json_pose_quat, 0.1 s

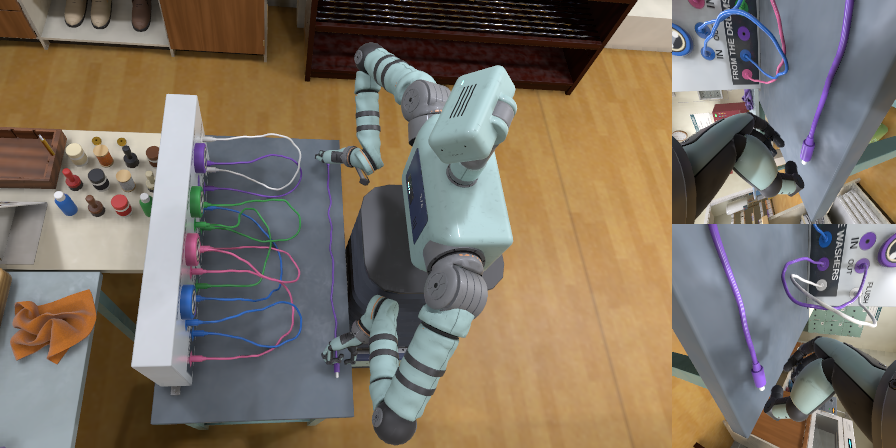R 226 -351 39, 1 -66 -75, 100 2 0, 14, tips 14 21 90, 14 58 91, 5 37 63. L 224 313 37, 0 66 -75, -100 0 0, 14, tips 14 -21 90, 14 -58 91, 6 -37 63. Base. Camera 412 526 1382, -13 -42 -90, -99 4 12
{"right": {"position": [0.226, -0.351, 0.039], "rotation": [0.250, 0.656, 0.669, -0.246], "gripper": 0.014, "thumb": [0.014, 0.021, 0.090], "index": [0.014, 0.058, 0.091], "middle": [0.005, 0.037, 0.063]}, "left": {"position": [0.224, 0.313, 0.037], "rotation": [0.247, -0.661, 0.663, 0.248], "gripper": 0.014, "thumb": [0.014, -0.021, 0.090], "index": [0.014, -0.058, 0.091], "middle": [0.006, -0.037, 0.063]}, "base": [0.000, 0.000, 0.000]}

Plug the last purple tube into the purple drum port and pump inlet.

{"right": {"position": [0.226, -0.352, 0.018], "rotation": [0.252, 0.650, 0.674, -0.244]}, "left": {"position": [0.225, 0.311, 0.017], "index": [0.014, -0.058, 0.092]}}
